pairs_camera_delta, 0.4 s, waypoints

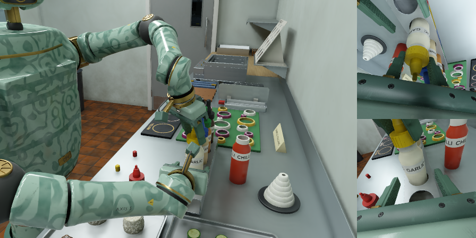R 36 134 716, 24 -8 97, 97 13 -23, 72. L 47 48 737, 28 78 57, -59 -33 74, 46. Base. Camera 1387, 2 -92 -39

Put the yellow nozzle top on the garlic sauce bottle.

R: position x=-1 y=+0 z=-1 rotation rx=-0.3 ry=-0.2 rz=+0.1 | L: position x=+0 y=+5 z=+1 rotation rx=-0.1 ry=-0.8 rz=-0.2 grip=-9 | base forward=+0 left=+0 turn_left=+0.0
